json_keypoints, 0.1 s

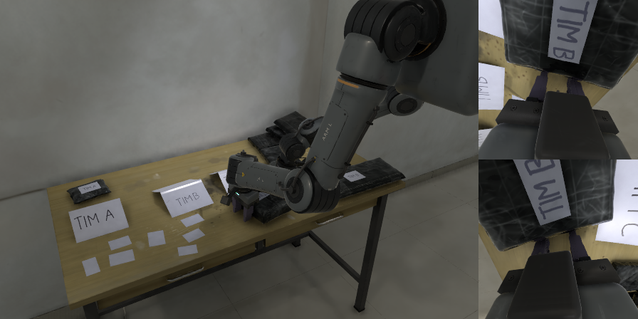R 471 143 20, 19 15 -97, 97 11 21, 41. L 447 292 22, 22 -8 -97, -96 -19 -20, 40. Base. Camera -451 833 797, 75 -45 -48, -51 -86 -1
{"right": {"points": [448.7, 125.2, 136.6, 441.7, 139.8, 13.8, 501.1, 146.7, 26.5]}, "left": {"points": [420.5, 301.8, 138.9, 418.0, 286.3, 16.2, 475.8, 297.6, 28.3]}, "base": [0.0, 0.0, 0.000]}

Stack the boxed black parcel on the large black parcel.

{"right": {"points": [447.3, 128.9, 137.9, 440.3, 144.1, 15.2, 499.6, 151.4, 27.9]}, "left": {"points": [421.3, 297.0, 139.3, 418.9, 280.8, 16.6, 476.7, 291.8, 28.8]}}
